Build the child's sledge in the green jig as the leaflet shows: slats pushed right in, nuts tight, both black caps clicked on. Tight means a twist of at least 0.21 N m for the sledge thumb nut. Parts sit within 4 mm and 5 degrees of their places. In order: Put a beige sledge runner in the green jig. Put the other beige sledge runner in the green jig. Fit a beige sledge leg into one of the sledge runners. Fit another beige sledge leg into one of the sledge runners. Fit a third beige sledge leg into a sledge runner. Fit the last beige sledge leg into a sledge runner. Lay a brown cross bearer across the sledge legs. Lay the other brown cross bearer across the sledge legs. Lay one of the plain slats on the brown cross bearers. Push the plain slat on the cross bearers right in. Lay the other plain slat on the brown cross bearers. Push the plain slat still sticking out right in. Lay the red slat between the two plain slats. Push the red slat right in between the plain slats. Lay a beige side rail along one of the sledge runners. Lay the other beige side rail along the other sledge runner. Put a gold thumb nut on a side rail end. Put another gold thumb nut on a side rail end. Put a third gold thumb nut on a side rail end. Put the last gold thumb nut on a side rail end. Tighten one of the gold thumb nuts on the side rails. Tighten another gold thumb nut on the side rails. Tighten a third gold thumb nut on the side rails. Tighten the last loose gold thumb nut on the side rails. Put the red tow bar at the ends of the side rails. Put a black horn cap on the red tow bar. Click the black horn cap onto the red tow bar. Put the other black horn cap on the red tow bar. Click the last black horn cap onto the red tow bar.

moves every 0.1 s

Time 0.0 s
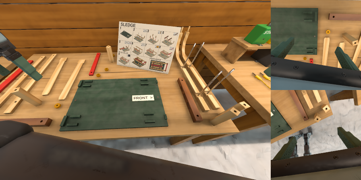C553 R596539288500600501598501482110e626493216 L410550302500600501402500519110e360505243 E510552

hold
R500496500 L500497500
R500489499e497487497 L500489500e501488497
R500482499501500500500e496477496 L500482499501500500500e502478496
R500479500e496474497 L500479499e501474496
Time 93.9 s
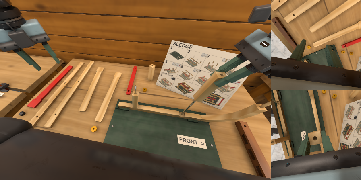C553 R562552298460591508519500598028e632518235 L418553320501600501577498563052e364522269 E510552

hold
hold
R500500500
R500504500
R500510500
R500521500
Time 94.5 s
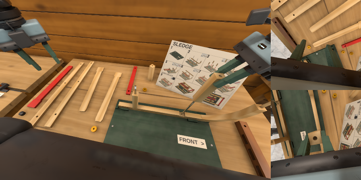C553 R563554298460591508519500598028e632519235 L418553320501600501577498563052e365522269 E510552

R500534500
R500543500
R500546500e503513500
R500547500
R500546500
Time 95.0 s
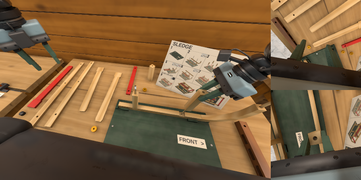C553 R562575298460591508519500598028e634527235 L418553320501600501577498563052e365522269 E510552

R500539500
R500526500
R500514500500500499500
R500506499500500497500
R500502500500500499500
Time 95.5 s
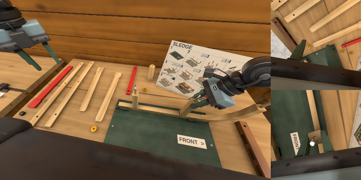C553 R562590298461592508519499598028e634532237 L418553320501600501577498563052e365522269 E510552

R500501500500500503500
hold
R500500500500500498500
R500501500500500498500
R500501500500500503500
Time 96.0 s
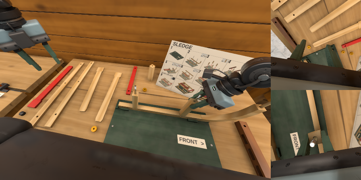C553 R562591299461592508519500598028e634532237 L418553320501600501577498563052e365522269 E510552

hold
R500501500500500500500
hold
R500501500500500499500
hold
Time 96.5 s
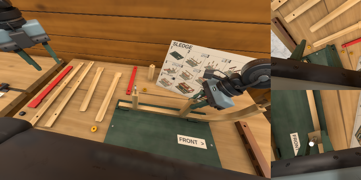C553 R562591299459591508519500598028e635533236 L418553320501600501577498563052e365522269 E510552

hold
R501502500
R500505500500500500524
hold
hold
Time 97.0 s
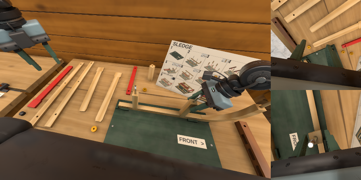C553 R562593299459591508519500598051e635533237 L418553320501600501577498563052e365522269 E510552

hold
hold
hold
R500492500
R500482500
R500468500e500486496
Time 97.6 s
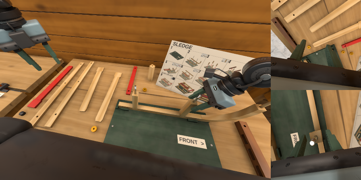C553 R562590299459591508519500598052e635532236 L418553320501600501577498563052e365522269 E510552

R500456500e500482495
R500449501e498483498
R500450504500501500503e496483501
R500456512500503500500e493481506
R500466520499505500500
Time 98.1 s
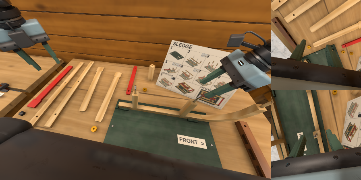C553 R562565300459591509521499598055e633522236 L418553320501600501577498563052e365522269 E510552

R499477532499507500500
R500487543500510500500
R500495550500512499500
R500499555500513499500
R500501556500514499500
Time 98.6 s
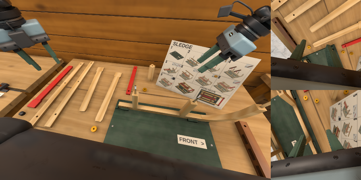C553 R563556324462591515539501592055e623517251 L418553320501600501577499563052e365522269 E510552

R500501557500514499500e470493531
R501501557501514499500
R501500556501514499500
R501501551500513499500
R501501547500512499500
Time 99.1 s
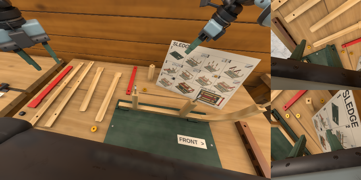C553 R563556355468592523562502579055e604516269 L418553320501600501577499563052e365522269 E510552

R501501538501509499500
R500501526501506499500
R500500514501504499500
R501501505
hold
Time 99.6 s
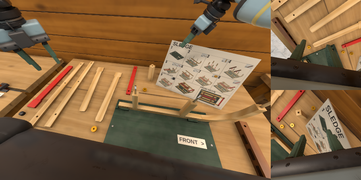C553 R563556367472592526570501572055e591518277 L418553320501600501577498563052e365522269 E510552

R500501500500500500500
R500500500
B500502500
B500507500
B500514500
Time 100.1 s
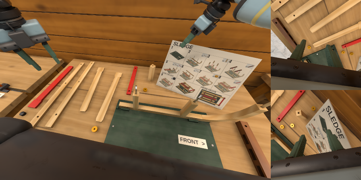C553 R563557367471592526570501572055e590518277 L418553320501600501577499563052e364522269 E510552

B499520500
B499525499
B500530499
B500532499
B500533500
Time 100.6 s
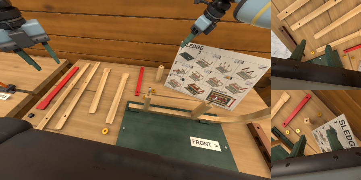C553 R563556367472592526570501572055e592518277 L418553320501600501577498563052e366522268 E510552

B500534500
B500532499
B499529499
B499526500
B500521500
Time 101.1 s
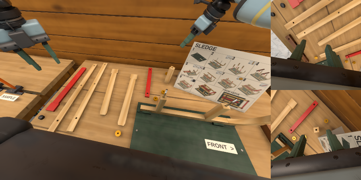C553 R563556367472592526570501572055e592518277 L418553320501600501577498563052e366522269 E510552

B500515499
B500509499
hold
hold
hold
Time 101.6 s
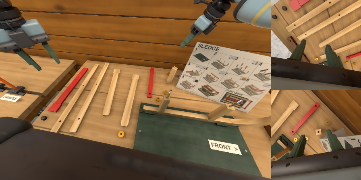C553 R563556367472592526570501572055e590518277 L418553320501600501577498563052e364522269 E510552

hold
hold
R500508500
R500518500
R500533501
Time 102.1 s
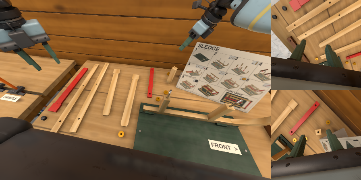C553 R563562367472592527569501572055e592519277 L418553320501600501577498563052e365522269 E510552

R499544501
R499550500
R499547500
R500536500
R500522501
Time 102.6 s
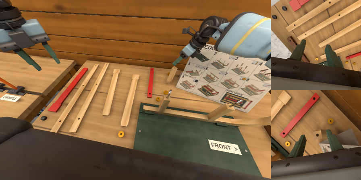C553 R563584367472592526570501572055e596530278 L418553320501600501577498563052e364522269 E510552

R500510500
R500503500
hold
hold
R500510499
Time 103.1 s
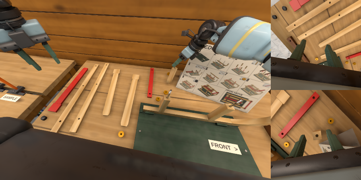C553 R563587367472592527570501572055e596532278 L418553320501600501577498563052e365522269 E510552

R500521499
R501523500
R500520500
R500519500
R500517500
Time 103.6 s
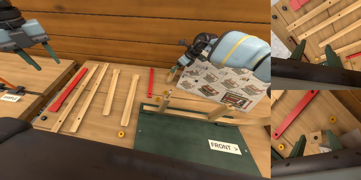C553 R563599367472592526570501572055e596537278 L418553320501600501577498563052e365522269 E510552

R500510500
hold
hold
R500499500500500500460
R500499500500500500460
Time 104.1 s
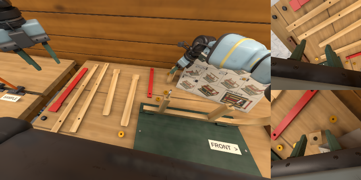C553 R563600367472592526570501572043e596539278 L418553320501600501577498563052e365522269 E510552

R500500500500500500460
R500500500500500500464
hold
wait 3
R499486496500499500500
R498471491500498500500
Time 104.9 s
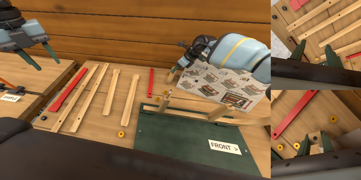C553 R563598366472592526569501572027e597537278 L418553320501600501577499563052e365522269 E510552

R495463481500494500500
R493464471499491500500
R492464467500490500500
R491464466500490501500
R491464466499490501500e516478483
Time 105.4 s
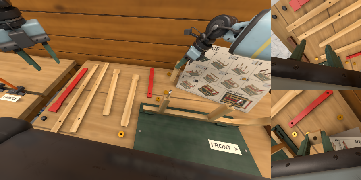C553 R559578352468592523558500582027e608525269 L418553320501600501577498563052e365522269 E510552

R491464466499489500500
R491463465499489500500
R492463466499490500500
R492463466500489500500
R491464466500489500500
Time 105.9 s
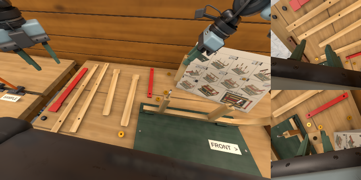C553 R554558333465592515540500592027e615515260 L418553320501600501577498563052e365522269 E510552

R491464466499490500500
R491464467499490500500
R492466468500490500500
R493469471500491500500
R495477479499493500500
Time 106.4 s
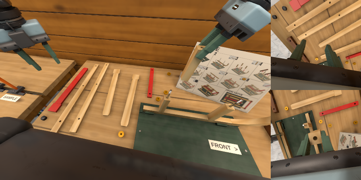C553 R550539315463592509522500597027e617508253 L418553320501600501577498563052e365522269 E510552

R497487488499496500500
R498494495
hold
hold
hold
B497500500
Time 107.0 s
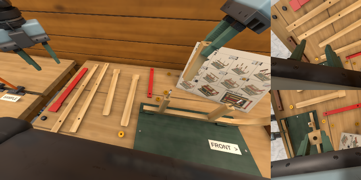C553 R549535311463593507519500598027e617507252 L418553320501600501577498563052e365522269 E510552

B489501500
B478504500
B466506500
R498498496501500500500 B456507499
B448509499
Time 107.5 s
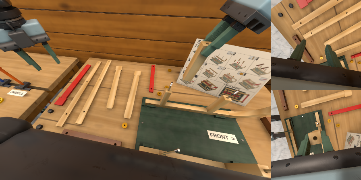C553 R549535311463592507519500598027e617507252 L418553320501600501577499563052e365522269 E510552

B442510500
B438510500
B438511499
B439511499
B442510500
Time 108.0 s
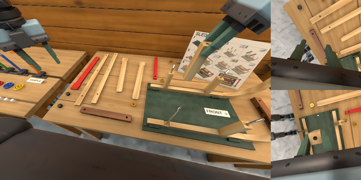C553 R549535311462592507519500598027e617507252 L418553320501600501577498563052e365522269 E510552

B447509500
B454507499
B463506499
B473504500
B485503500
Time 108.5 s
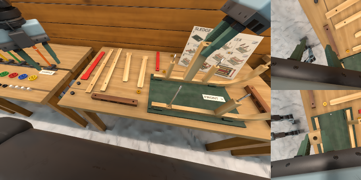C553 R549535311463592507519500598027e617507252 L418553320501600502577498563052e364522269 E510552

hold
R501501503
hold
hold
hold
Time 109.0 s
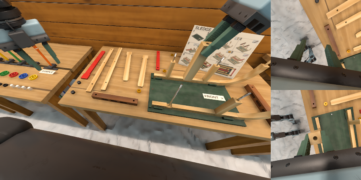C553 R549535311462592507519500598027e617507252 L418553320501600501577499563052e364522269 E510552

hold
hold
hold
hold
R499508500
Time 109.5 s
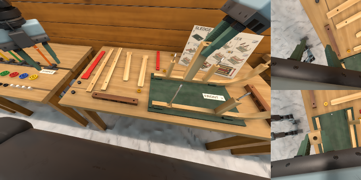C553 R549535311462592507519500598027e617507252 L418553320501600501577498563052e365522269 E510552

R499516501500499501500
R499518502
R499516501
R499512500
R500508500
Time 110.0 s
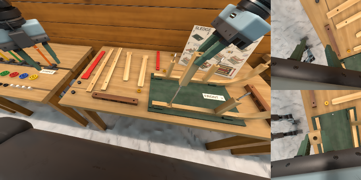C553 R548544312462592507518500598027e619511253 L418553320501600501577498563052e365522269 E510552

R500506500
R500505500
hold
hold
hold
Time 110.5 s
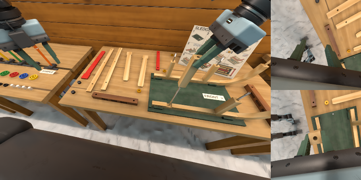C553 R548546312462592507518500598027e619512253 L418553320501600501577498563052e365522269 E510552

R500506500
R500512500500500501500
R500514501
R500512500
R500509500
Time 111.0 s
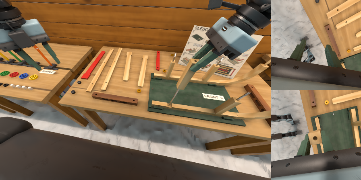C553 R548550312461592508518500598027e621514253 L418553320501600502577498563052e365522269 E510552

hold
hold
R501503501
R501498500500500500500
R501499500
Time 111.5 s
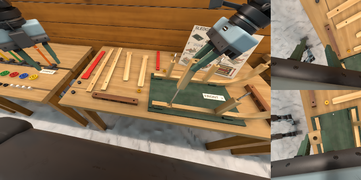C553 R548549312460591507518500598027e621514252 L418553320501600501577499563052e365522269 E510552

R501502500
R500506500
R500508500
R500509500
hold
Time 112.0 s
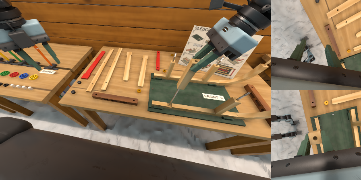C553 R548550312460591508518499598027e621514252 L418553320501600501577498563052e365522269 E510552

hold
R499503501
R499498502
R499499501
R499502500
R500506500
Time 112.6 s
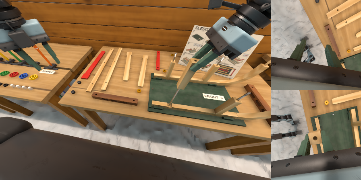C553 R548550312460592507518500598027e621514253 L418553320501600501577498563052e365522269 E510552

R500508500
R500509501
hold
hold
hold
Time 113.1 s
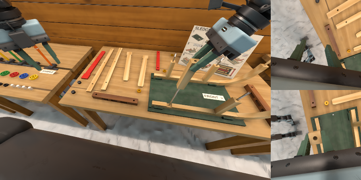C553 R548550313460591508518500598027e621515253 L418553320501600501577498563052e365522269 E510552

R501503500500500500500
R501498499
R501499499
R500503499500500500500
R500506499
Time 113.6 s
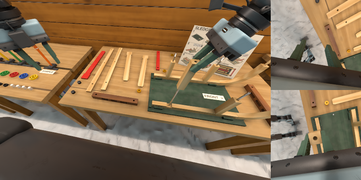C553 R548550312460591508518500598027e621515252 L418553320501600501577498563052e365522269 E510552

R500506500
R500504500
hold
R500500500
hold
R500501500e500498499
R500507500e500498499
